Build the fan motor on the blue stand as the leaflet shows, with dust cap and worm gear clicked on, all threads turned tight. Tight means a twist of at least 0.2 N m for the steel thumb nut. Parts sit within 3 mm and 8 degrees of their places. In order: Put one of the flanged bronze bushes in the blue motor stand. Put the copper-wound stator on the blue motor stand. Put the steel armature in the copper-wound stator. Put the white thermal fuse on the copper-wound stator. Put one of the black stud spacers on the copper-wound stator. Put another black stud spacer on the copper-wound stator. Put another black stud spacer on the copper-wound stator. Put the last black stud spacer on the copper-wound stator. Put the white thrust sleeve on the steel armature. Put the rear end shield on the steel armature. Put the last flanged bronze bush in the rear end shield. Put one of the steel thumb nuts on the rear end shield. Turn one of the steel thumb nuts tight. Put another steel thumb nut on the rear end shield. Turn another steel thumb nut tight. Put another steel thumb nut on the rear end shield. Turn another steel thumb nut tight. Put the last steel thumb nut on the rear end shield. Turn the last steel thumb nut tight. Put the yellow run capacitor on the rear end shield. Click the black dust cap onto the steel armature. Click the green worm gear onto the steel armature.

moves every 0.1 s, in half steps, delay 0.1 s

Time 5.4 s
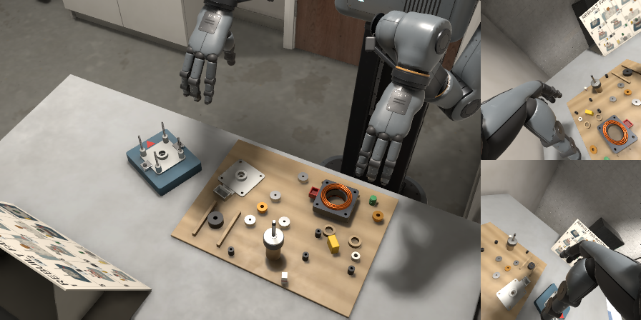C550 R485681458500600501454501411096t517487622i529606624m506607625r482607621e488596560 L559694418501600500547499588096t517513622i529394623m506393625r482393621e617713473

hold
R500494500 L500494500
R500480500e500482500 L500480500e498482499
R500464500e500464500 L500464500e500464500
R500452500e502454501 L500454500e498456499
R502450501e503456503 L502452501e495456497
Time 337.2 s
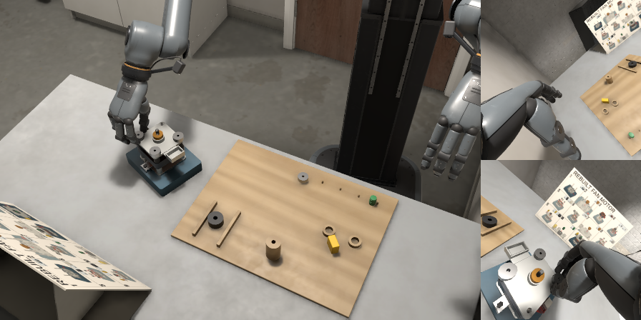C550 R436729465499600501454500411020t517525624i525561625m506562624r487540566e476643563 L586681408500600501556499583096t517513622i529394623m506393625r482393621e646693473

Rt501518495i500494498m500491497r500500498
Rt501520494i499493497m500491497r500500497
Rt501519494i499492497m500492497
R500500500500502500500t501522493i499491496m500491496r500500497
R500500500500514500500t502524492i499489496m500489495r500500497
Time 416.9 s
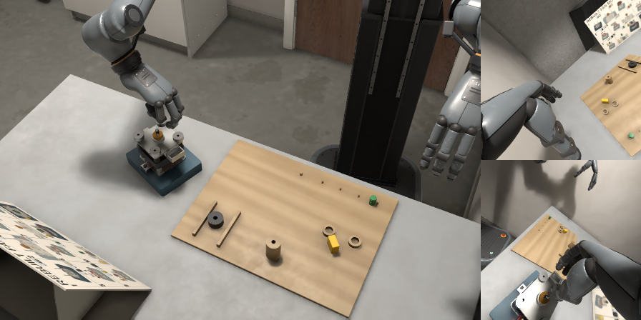C550 R454713464500600500582500443028t517525623i526569624m506569625r487541567e472645550 L585681408500600501556499583096t517513622i529394623m506393625r482393621e646692473

R511514499500462500500
R511514499500462500500
R513514499500462500500
R511514499500464500500
R511514499500464500500e496498468
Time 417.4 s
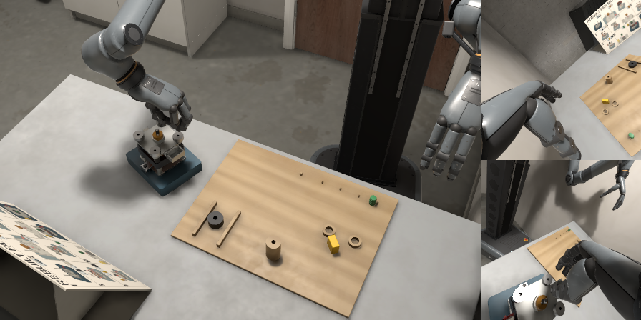C550 R457718463500600500598500479028t517525623i526569624m506569625r487541567e472650541 L585681408501600501556499583096t517513622i529394623m506393625r482393621e646692473

R508514500500462500500
R506512500500462500500
R506512500502462501500
R506510500502462501500
R504510499500464500500
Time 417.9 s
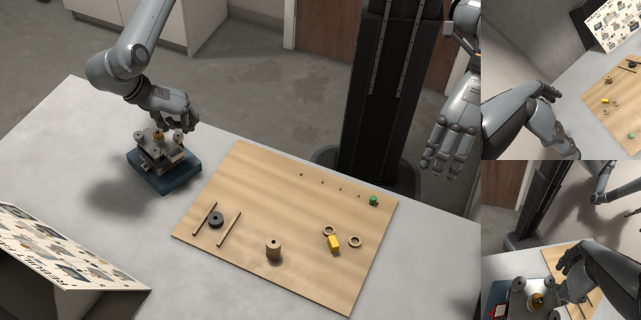C550 R459721463500600500599500515028t517525623i526569624m506569625r487541567e472652532 L585681408501600501556499583096t517513622i529394623m506393625r482393621e646692473

R504512499500466500500
R504512501500470500500
R504512501500478500500
R502510501500488500500
R500506500
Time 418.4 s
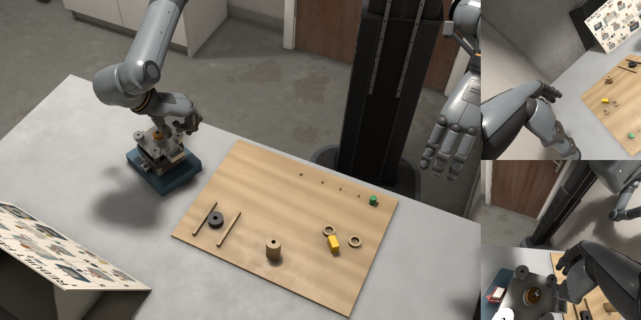C550 R460724463501600500591499540028t517525623i526569624m506569625r487541567e473655527 L585681408501600501556499583096t517513622i529394623m506393625r482393621e646692473

hold
hold
R499506504
R498514508
R498520508
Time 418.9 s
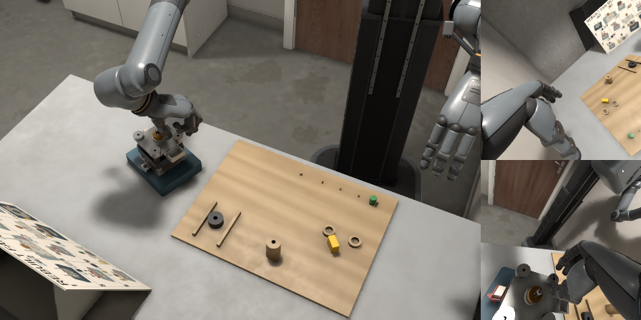C550 R460726464500600500591500541028t517525623i526569624m506569625r487541567e474655526 L585681408500600501556499583096t517513622i529394623m506393625r482393621e646692473

R499520504
R500512500
hold
R502500501
Rt500502500i500498500m500497500
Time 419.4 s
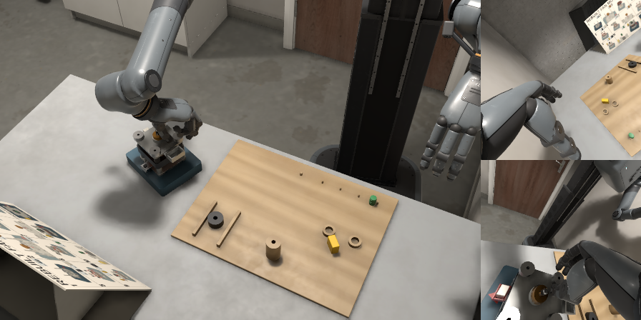C550 R459729464501600500591499541028t517525623i526569624m506569625r487541567e474657526 L585681408500600501556499583096t517513622i529394623m506393625r482393621e646692473

Rt500504500i500496500m500495500
Rt500501500m500495500
Rt500499500i500496500m500495500
Ri500496500m500495500
Rt500499500i500496500m500495500
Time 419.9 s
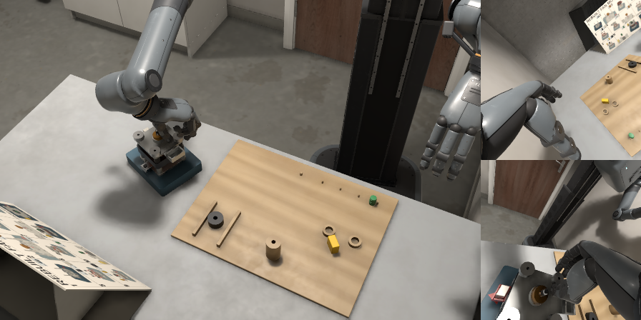C550 R459729464500600500591499541022t517525623i525565624m506563625r487541567e474657526 L585681408501600501556499583096t517513622i529394623m506393625r482393621e646692473

Ri500496500m500495500
Ri500495500m500499500
Rt500506499i500498499m500497498
R498500499t501517496i500493497m500493496r500500498
Rt503527492i499488495m500488494r500500497
Rt502521493i499490496m500490495
Rt503521493i499488496m500488495r500500497
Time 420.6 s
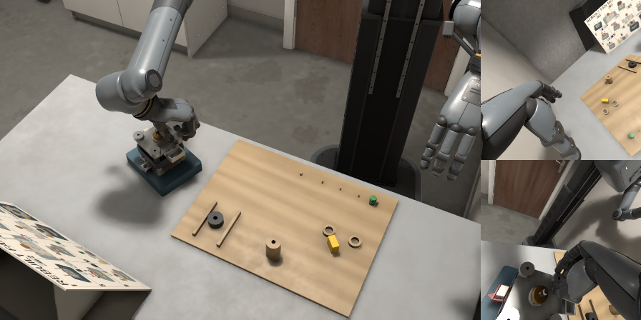C550 R459729464501600500591499541016t516528623i525561624m506559624r487541564e474657526 L585681408501600501556499583096t517513622i529394623m506393625r482393621e646693473

Rt503522493r500500497
Ri499487496r500500497
Rt503523493r500500497
R500500500499502502500t504524492m500488494
R500500500499516502500t504525492i499487495r500501497
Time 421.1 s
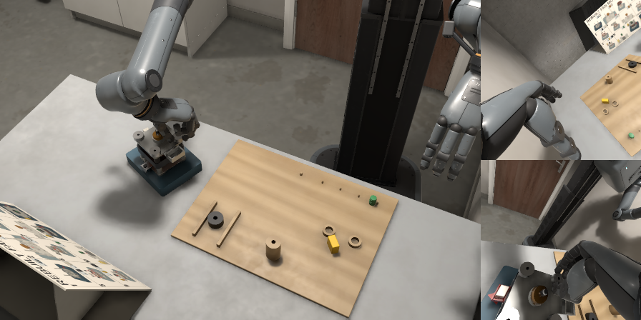C550 R460729464500600500591500541015t516528623i525561624m506558624r487541560e474657526 L585681408500600501556499583096t517513622i529394623m506393625r482393621e646692473

R500498500500532500500i499486495m500487494
R498498501500538500500t504528490i499485494m500486493r500501498
R498500499500540500500t506530488i499485494m500484492r500501499
R498500499500540500500r500501499e497490528
R498498499500540500500t510530489m500483491
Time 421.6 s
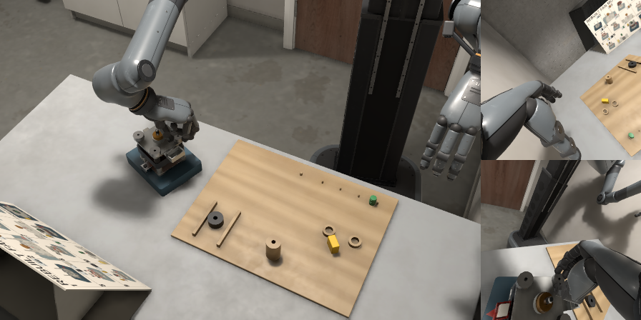C550 R460729464500600500599500513015t511528623i525559624m506560625r486542557e474657531 L585681409500600501556499583096t517513622i529394623m506393625r482393621e646692473

R498498499500530500500t512530489
R498498499500520500500
R499500498500516500500
R499500498498516501500i499488495m500481490
R499498498498514501500
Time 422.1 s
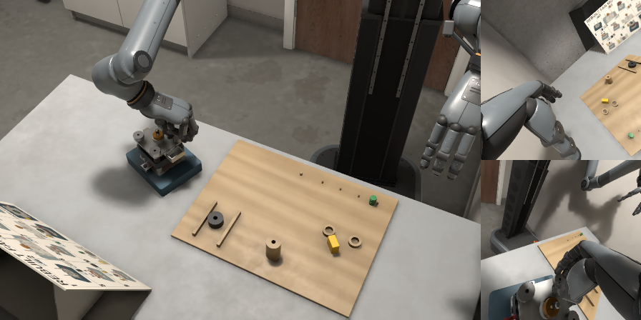C550 R460729465500600501600500491015t515528623i525558624m506561625r486543556e473655536 L585680409500600501556499583096t517513622i529394623m506393625r482393621e646692473

R497500497500514500500
R497500497500514500500
R497498495500514500500
R497498495500514500500
R497500495499516502500
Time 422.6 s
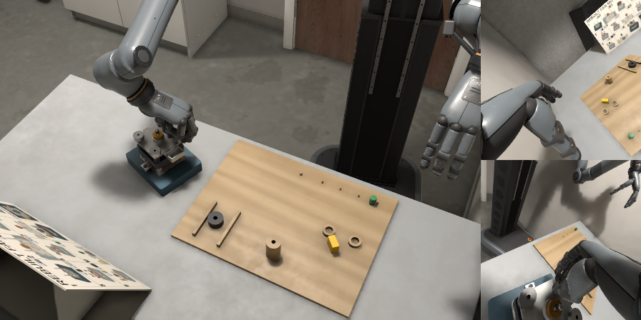C550 R460729465500600500598500480015t515528623i525558623m506561625r486543556e473654539 L585680409500600501556499583096t517513622i529394623m506393625r482393621e646692473

R500500500500496500500t510530488i499489496m500480490
hold
hold
hold
hold
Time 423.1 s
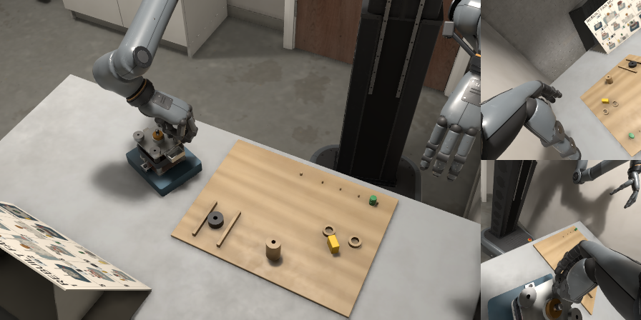C550 R460729465501600501598499480015t515528623i525558624m506561625r486543556e473654539 L585681408500600501556499583096t517513622i529394623m506393625r482393621e646692473

R501500498500518500500
R501500498500534500500
R499500498500542500500
R500500500500492500500
Rt512530488i499490496
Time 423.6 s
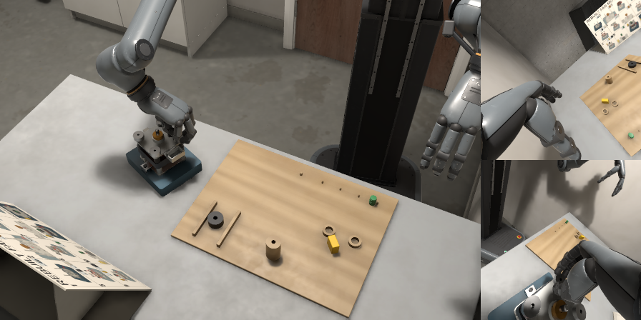C550 R460729465501600501593499462015t514528623i524558624m506561625r486543556e473654544 L585680409500600501556499583096t517513622i529394623m506393625r482393621e646692473

hold
hold
hold
Rt507522493i499492497m500486493
Rt502507498i500498499m500496498
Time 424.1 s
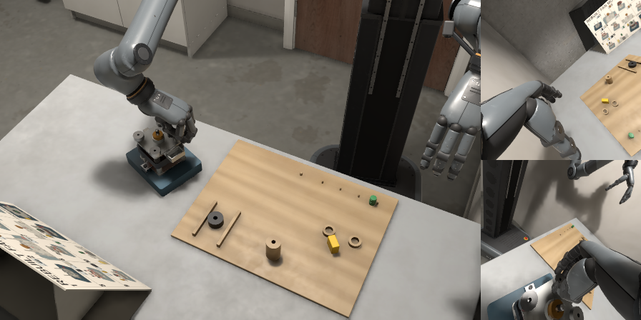C550 R460729465501600500596499474015t516528623i525558624m506561625r486543556e473654541 L585681409500600501556499583096t517513622i529394623m506393625r482393621e646692473

Rt500499500i500501500m500501500
Rt500499500i500502500m500501500
Rt501499500i500502500m500501500
Rt501498500i500502500m500502500
Rt501496500i501506500m500506499r500499502
Rt501497500i501508500m500506499r500499505
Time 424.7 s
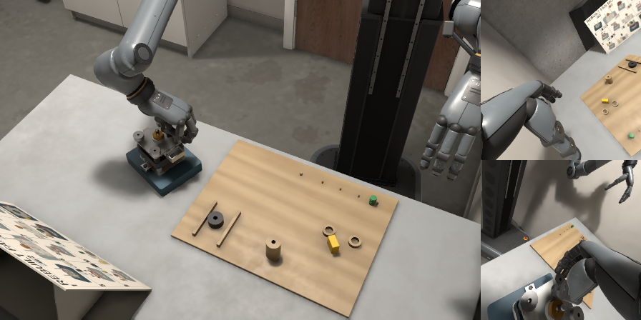C550 R460729465501600501596499473022t516525623i525562624m506564625r486543556e473654541 L585681408500600501556499583096t517513622i529394623m506393625r482393621e646692473

Rt501500501i501506501m500504500r500499505
Rt501502500m500501500r500499506
Rm500499500r500499505
Rt500502500i500499500r500499504
hold
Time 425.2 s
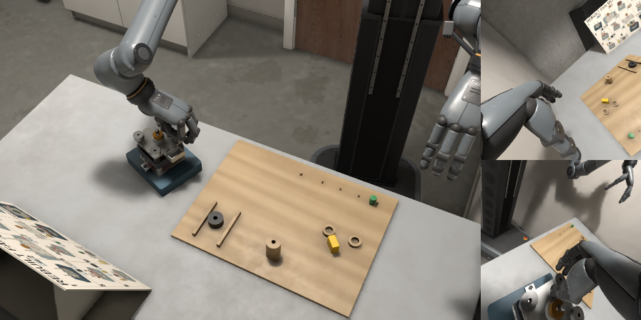C550 R460729465501600501596499473028t517524623i526569625m506569625r487541564e473654541 L585681408500600501556499583096t517513622i529394623m506393625r482393621e646692473

Rr500500501
R500496500
R500484500
R502470499t500501500i500499500
R508458494
R520454487500498500500
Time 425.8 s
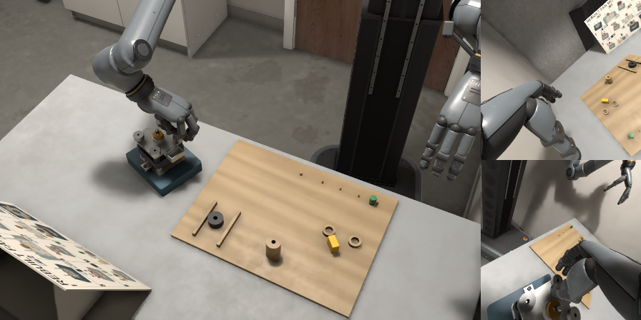C550 R460726465501600501596499473026t517526624i525568625m506568625r487540566e473653542 L585681408501600501556499583096t517513622i529394623m506393625r482393621e646692473

R542468468500494500500
R563486451500492500500i500501500
R576502440500488500500
R584510435500486500500e505526450
R586516434500484500500e509528444
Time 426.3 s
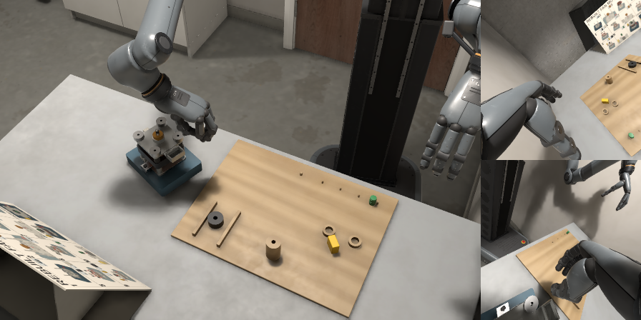C550 R473720455500600501598500479025t517526624i525568625m506568625r487540566e473653538 L585681409501600501556499583096t517513622i529394623m506393625r482393621e646692473

R584520435500484500500
R584520435498484499500
R584520435498486499500
R584522435500486500500
R585522436500484500500
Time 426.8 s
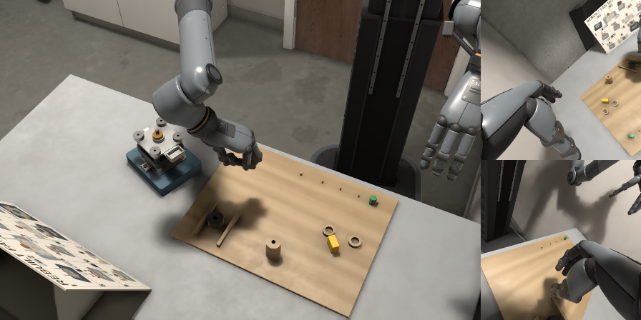C550 R496725438501600501600499493026t517526624i525568625m506568625r487540566e477662521 L585681408501600501556499583096t517513622i529394623m506393625r482393621e646693473

R584520435498484499500
R584520435498484501500
R584520435498484501500
R584520435500486500500
R585520436500486500500
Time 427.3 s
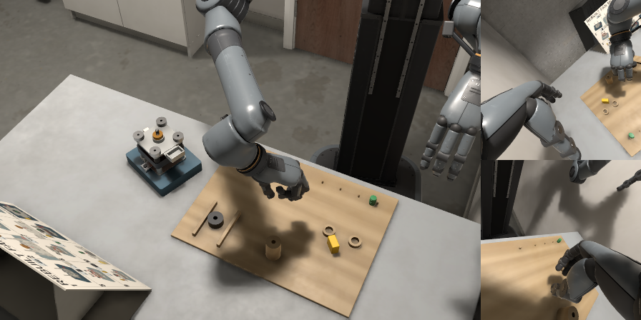C550 R519731420500600500600500509026t517526624i525568625m506568625r487540566e489669501 L585681408501600501556499583096t517513622i529394623m506393625r482393621e646693473

R583522437498486499500
R578522442498488499500
R567522450498490501500
R547520465
R526516480498498499500
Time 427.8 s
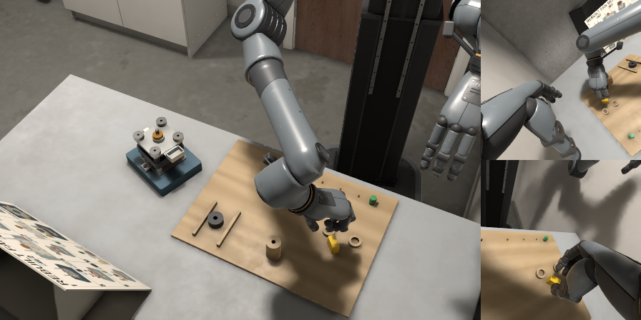C550 R540737404500600501598500521026t517526624i525568625m506568625r487540566e508668480 L585681408501600501556499583096t517513622i529394623m506393625r482393621e646693473

R510508492
hold
hold
hold
R501508502
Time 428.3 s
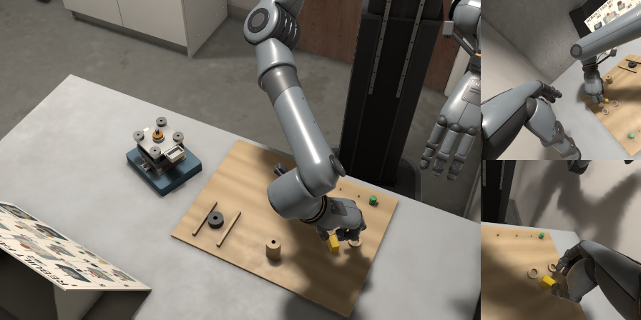C550 R543739402500600500598500522026t517526624i525568625m506568625r487540566e513668477 L585681408501600501556499583096t517513622i529394623m506393625r482393621e646693473

R503520505
R504534507500498500500
R504544507
R503538505
R501526502
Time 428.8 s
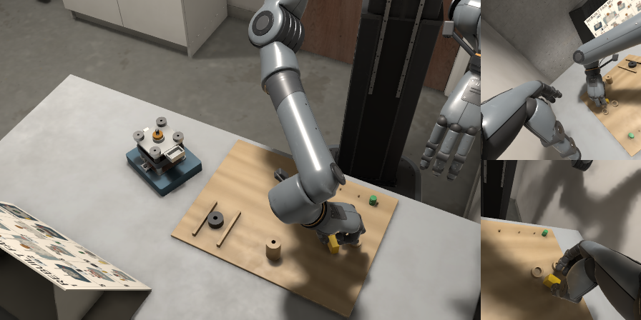C550 R544745403500600500597500522026t517526624i525568625m506568625r487540566e516669476 L585681408501600501556499583096t517513622i529394623m506393625r482393621e646693473

R500512500
hold
hold
Rt500503500i500497500m500497500
Rt500505500i500495500m500495500
Rt500505500i500495500m500495500
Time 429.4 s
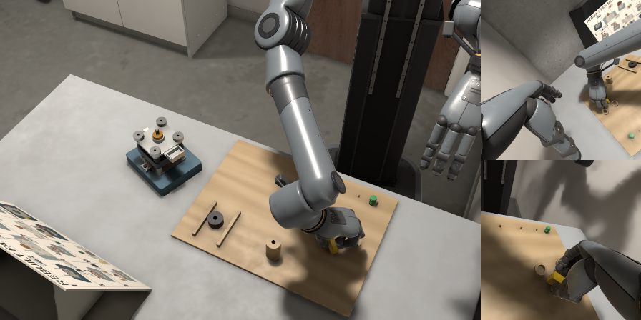C550 R544749403500600500597500522024t517527624i525567625m506568625r487540566e518669476 L585681408500600501556499583096t517513622i529394623m506393625r482393621e646693473

R500500500t500505500i499495500m500495500
Rt500504500i499495500m500495500
Rt500499500i499494500m500495500
Rt500504499i500498499m500499499
Rt501511497i500497498m500497498r500500498
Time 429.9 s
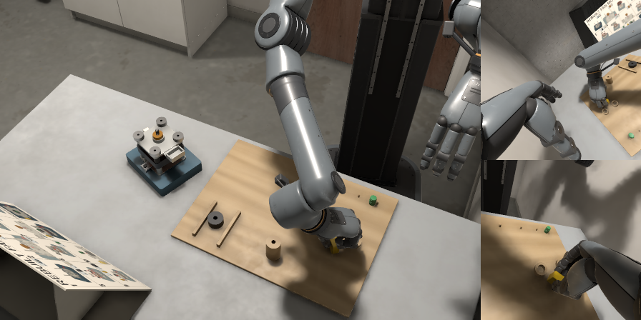C550 R544749403500600500597500522013t517531624i525560625m506561625r487540566e518669475 L585681408500600501556499583096t517513622i529394623m506393625r482393621e646693473

Rt502518494i500495497m500496497r500500497
Rm500494497
Ri499492498m500493497r500500497
Rt501514496m500492497r500500497
Ri499491497
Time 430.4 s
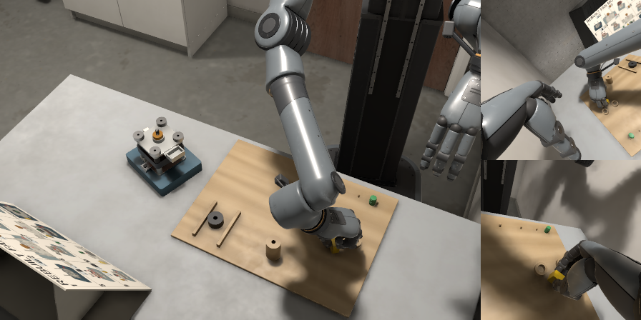C550 R544749403500600500597500522011t517534623i525562625m506561624r487540563e518669475 L585681408500600501556499583096t517513622i529394623m506393625r482393621e646693473

Rr500500497
hold
hold
R500488500t502515495m500493497r500501498
R496474501
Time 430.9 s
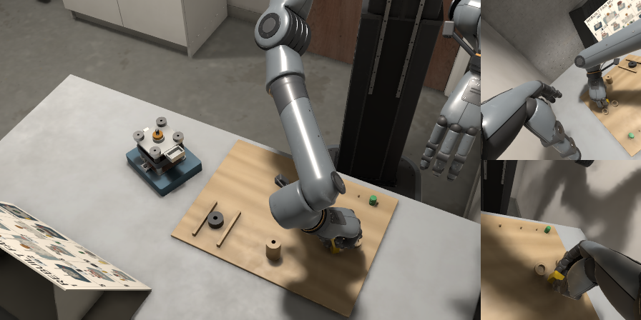C550 R544749403500600500597500522011t516533623i525560624m506561624r487540559e518669475 L585681408500600501556499583096t517513622i529394623m506393625r482393621e646693473

R480462511500504500500e452500524
R463458523500510500500r500501499
R443460536500520500500
R428464543501528498500
R419470549501532498500
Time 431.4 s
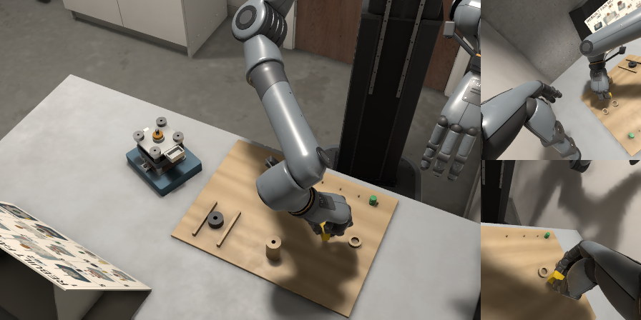C550 R537740407500600500599500515011t516533623i525561624m506561624r487542557e504670485 L585681408500600501556499583096t517513622i529394623m506393625r482393621e646692473

R416474552502532501500
R416476552502534501500
R414476551501534498500
R413478553501534498500
R413480553500534500500e456476581
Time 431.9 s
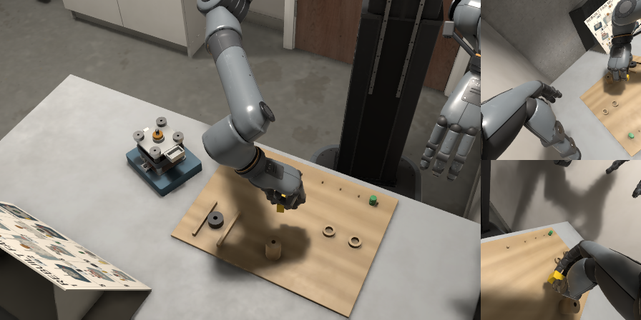C550 R514732421500600500599500484011t516533623i525561624m506561624r486542557e486670508 L585681408500600501556499583096t517513622i529394623m506393625r482393621e646692473

R414480551500534500500
R414478551500534500500
R414478551500534500500
R413478553501534498500
R413478553501534498500
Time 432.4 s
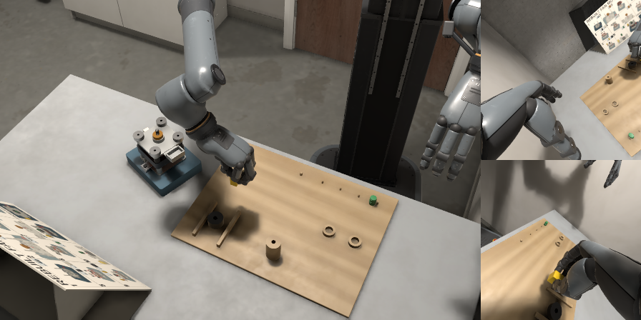C550 R491727434500600499588499453011t516533623i525561624m506561624r486542557e477663530 L585681408500600501556499583096t517513622i529394623m506393625r482393621e646693473

R416480552500532500500
R418482551500532500500
R421482547500530500500
R431488542500524500500
R446494533500516500500e498482522
